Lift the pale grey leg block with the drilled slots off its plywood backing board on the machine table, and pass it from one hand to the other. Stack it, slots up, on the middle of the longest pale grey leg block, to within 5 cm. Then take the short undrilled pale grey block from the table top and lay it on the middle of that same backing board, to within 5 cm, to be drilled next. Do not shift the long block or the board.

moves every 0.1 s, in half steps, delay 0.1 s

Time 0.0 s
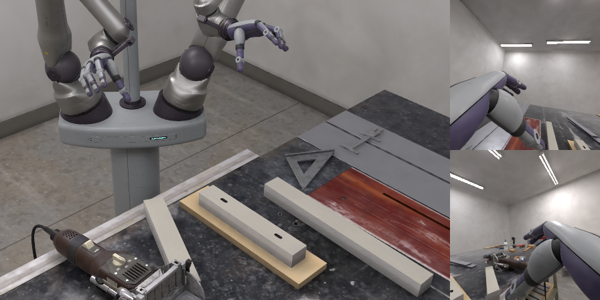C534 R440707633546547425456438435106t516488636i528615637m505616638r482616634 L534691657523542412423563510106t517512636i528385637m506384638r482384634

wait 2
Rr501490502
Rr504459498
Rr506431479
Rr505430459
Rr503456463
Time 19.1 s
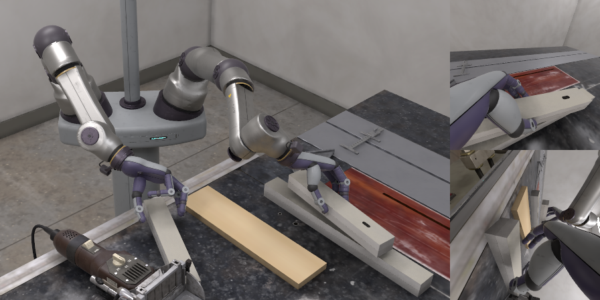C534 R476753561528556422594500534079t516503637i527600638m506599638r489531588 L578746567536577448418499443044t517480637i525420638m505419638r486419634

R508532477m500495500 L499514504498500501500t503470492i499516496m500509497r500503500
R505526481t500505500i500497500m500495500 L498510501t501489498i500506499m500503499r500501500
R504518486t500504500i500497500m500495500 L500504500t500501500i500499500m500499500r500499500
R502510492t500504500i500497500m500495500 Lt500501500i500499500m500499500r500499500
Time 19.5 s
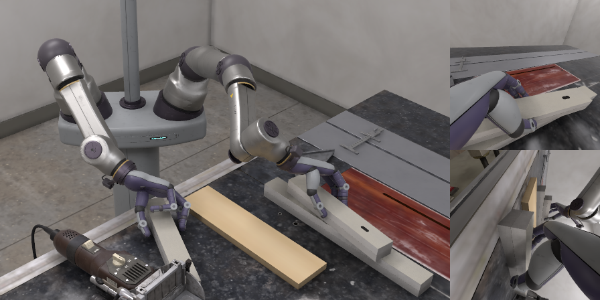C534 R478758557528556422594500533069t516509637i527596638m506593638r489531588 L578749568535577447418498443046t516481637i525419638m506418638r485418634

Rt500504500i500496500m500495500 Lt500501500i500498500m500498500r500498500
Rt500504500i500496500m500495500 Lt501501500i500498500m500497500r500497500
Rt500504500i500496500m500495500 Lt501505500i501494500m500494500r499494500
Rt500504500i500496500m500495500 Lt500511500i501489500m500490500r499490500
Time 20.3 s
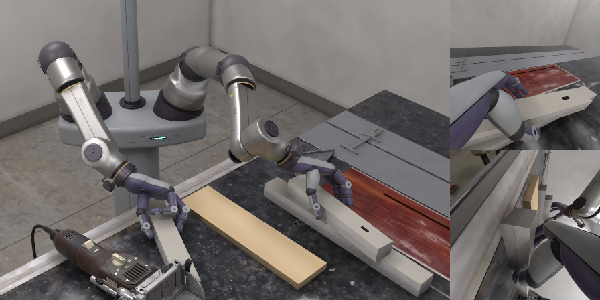C534 R478759556528555422594500533050t516518637i526586638m505583638r489531588 L578749568535577447418498443079t517497637i527401638m505401638r484401634

Rt500499500i499494500
Ri499494500
Rt501507499i500496499m500496499
Rt502523496i499489498m500489497r500499496 L500502500
Rt503537490i499483495m500482494r500498495 L500504500
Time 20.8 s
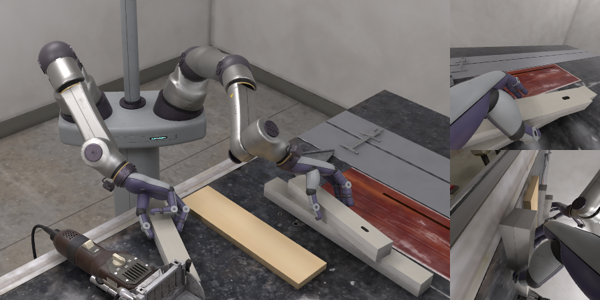C534 R478759556528556422594500533047t516518637i525581638m505583638r489531588 L578749568535577447418498443080t516497637i527401638m506401638r484400634

Rt503539488i498480495m500482494
Rt503539487i498478494m500480493r500499495
Rr500499495
Rr500499495
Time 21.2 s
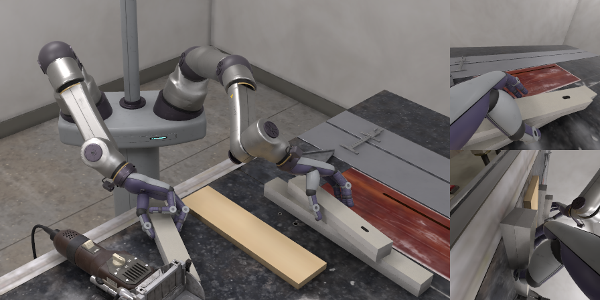C534 R478759556528555422594500533044t516521637i525581638m506582637r489529582 L578749568535577447418498443080t516497637i527401638m505401638r484400634

R500490500r500499495 L497490505
R500476500r500499495 L493472513
R504456501498498499500r500499495 L486450521
R511444505497496497500r500500495 L480436528
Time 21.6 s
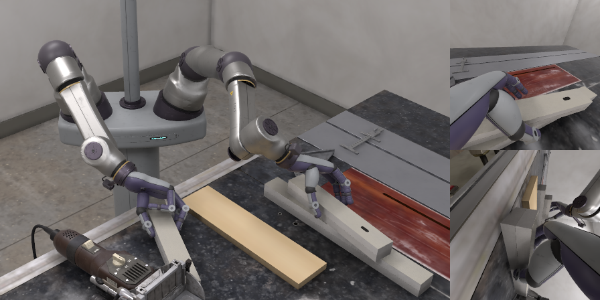C534 R478756556528556422594500533043t517521637i525581638m506581638r489528575 L577745569535577447418498443080t516497637i527401638m506401638r484400634

R528440513495490497500 L479430534
R552448522495484497500 L481438534
R573464529495478497500 L484450529500502500500
R586478535495472497500 L487460526
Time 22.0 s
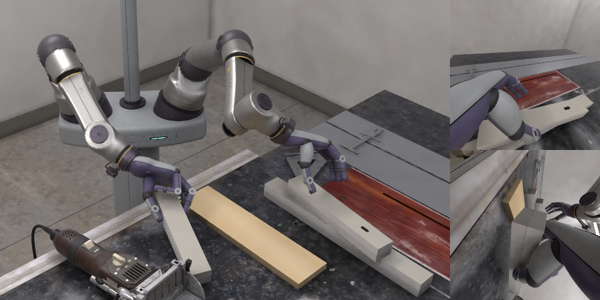C534 R486745560536553423591499542043t518521637i525581638m506581638r489528571 L573731576535577447418498443080t516497637i527401638m506401638r484400634

R585494532495470497500 L494478517
R583498532495470497500 L496490507
R575502528495474497500
R562502522495478497500t500538487r500500499
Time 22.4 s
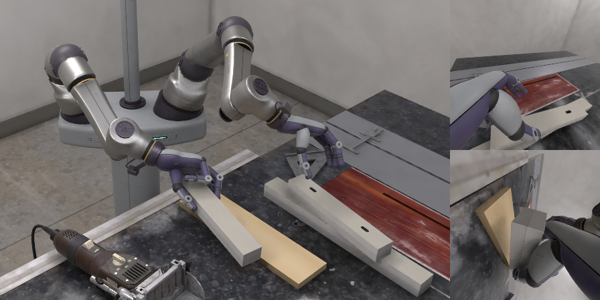C534 R505744568552550431580499560043t518521637i525581638m505581638r489528571 L571727579535577446418498443080t516497637i527401638m506401638r484400634

R549502519497484497500
R536500513497488497500
R523498508497492497500
R510498503
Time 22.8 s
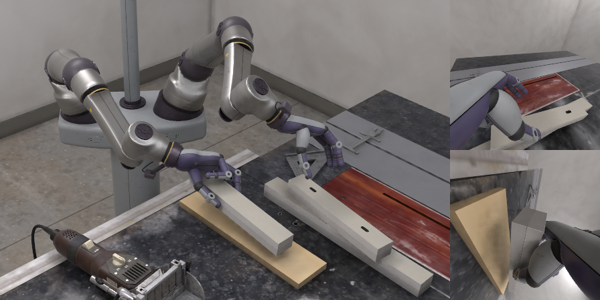C534 R515745572560548437572500569043t518521637i525581638m506581638r489528571 L572727579535577446418498443080t516497637i527401638m505401638r484400634

hold
Rt499538487
hold
hold
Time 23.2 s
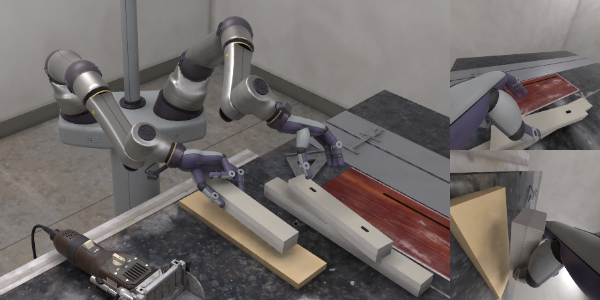C534 R516745573561548437572500570043t518521637i525581638m505581638r489528571 L572727579535577446418498443080t516497637i527401638m505401638r484400634

hold
R501496498
hold
hold
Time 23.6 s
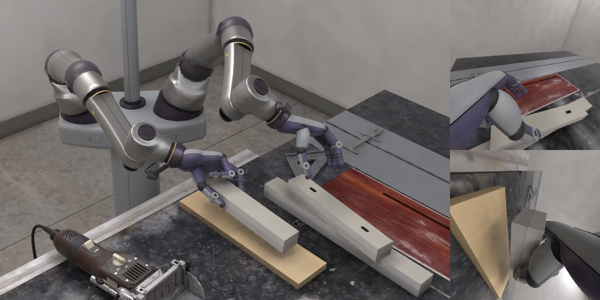C534 R516744573561548437572500570043t518521637i525581638m506581638r489528571 L572727579535577446418498443080t516497637i527401638m505401638r484400634

hold
R501512498498498499500
R501526498
R501534498498498499500
R501530498t499538488
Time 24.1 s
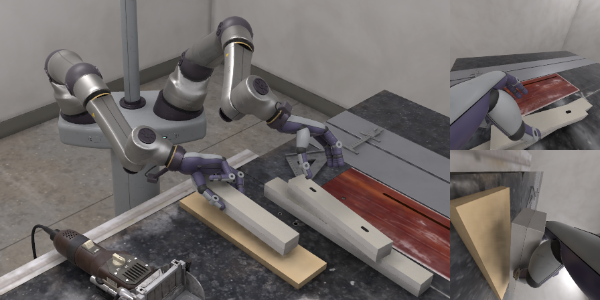C534 R516748572562548437571500570043t517521637i525581638m505581638r489528571 L572727579535577446418498443080t516497637i527401638m505401638r484400634

R501528498498498501500
R502522499499498502500t498530492i499483496m500485495
R502514499t499510498i500494499m500495498
R500508500t501500500i500501500m500501500
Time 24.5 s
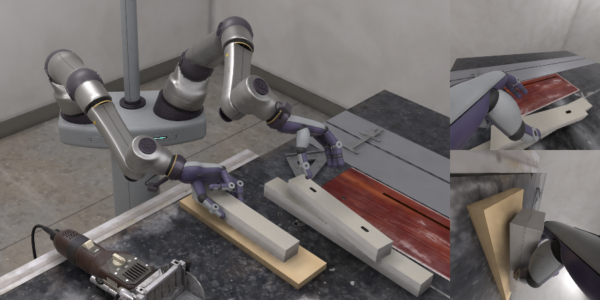C534 R516754572562548438570501571044t516521637i525581638m505581638r489528571 L572727579535577446418498443080t516497637i527401638m505401638r484400634

R500502500t501499500i500502500
Rt500499500i500502500m500502500
Rt500499500i500502500m500503500
Rt500494500i500505500m500506500r500500503
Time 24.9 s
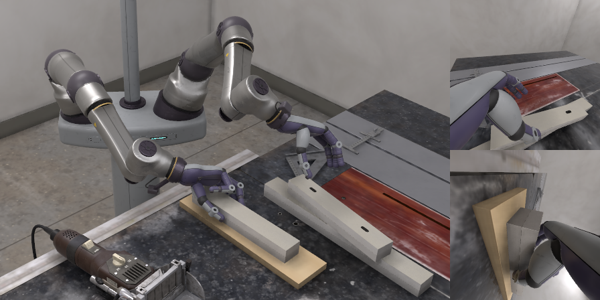C534 R516755572562548438570501571049t517518637i525584638m506584638r489528571 L572727579535577446418498443080t516497637i527401638m505401638r484400634

Rt500489499i501510500m500511500r500501510
Rt499486500i501515500m500514500
Rm500512500r500502510
Rm500506500r500502509
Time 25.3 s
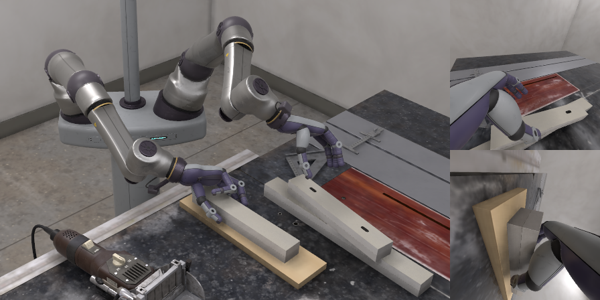C534 R517755572562548438570501571076t516505637i527598638m505598638r489529580 L572727579535577446418498443080t516497637i527401638m505401638r484400634

Ri500502500
R499502502r500501505
hold
Rt500501500
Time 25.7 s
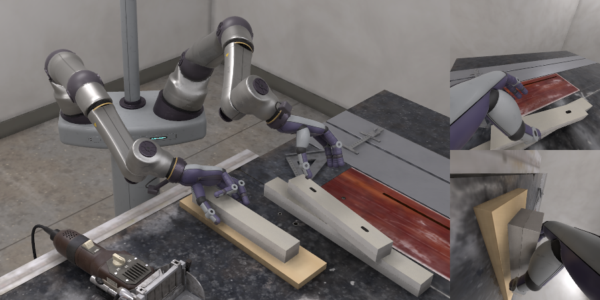C534 R516755572562548438570501571080t516503637i527600638m506600638r489530588 L572727579535577446418498443080t516497637i527401638m505401638r484400634

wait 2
R492480508
R481462518
R472444530
R468438535
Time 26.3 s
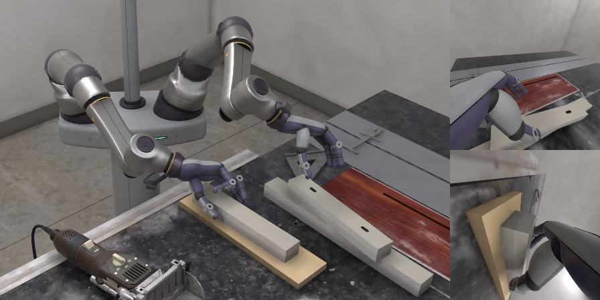C534 R514750575562548438570501571080t516503637i527600638m506600638r489530588 L572727579535577446418498443080t516497637i527401638m505401638r484400634

R468434535
R471442532
R478454527
R485468519
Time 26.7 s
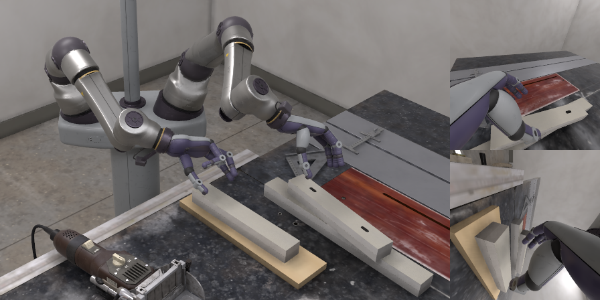C534 R507736582562548438570501571080t516503637i527600638m505600638r489530588 L572727579535577446418498443080t516497637i527401638m506401638r484400634

R493482511
hold
hold
hold
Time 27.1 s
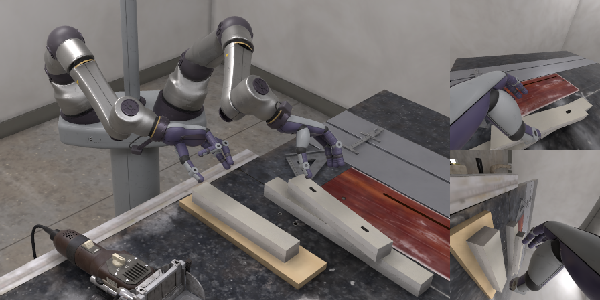C534 R506733584562548438570501571080t516503637i527600638m505600638r489530588 L572727579535577446418498443080t516497637i527401638m505401638r484400634

hold
hold
hold
hold
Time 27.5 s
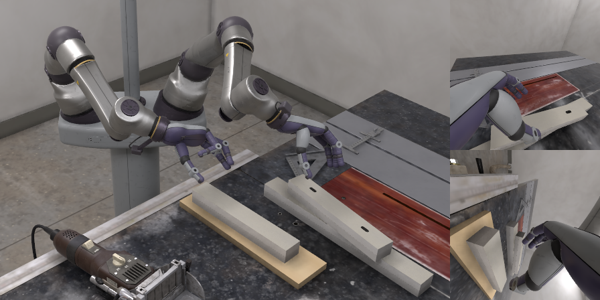C534 R506733584562548438570501571080t516503637i527600638m505600638r489530588 L572727579535577446418498443080t516497637i527401638m506401638r484400634

hold
hold
hold
hold
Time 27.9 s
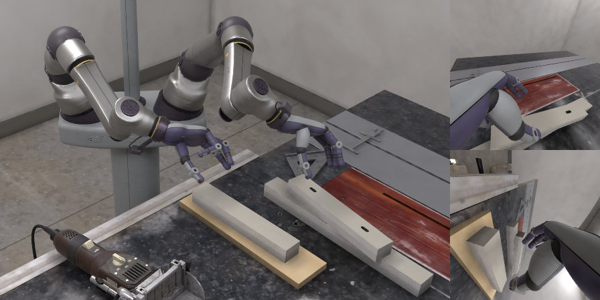C534 R506733584562548438570501571080t516503637i527600638m505600638r489530588 L572727579535577446418498443080t516497637i527401638m505401638r484400634

done
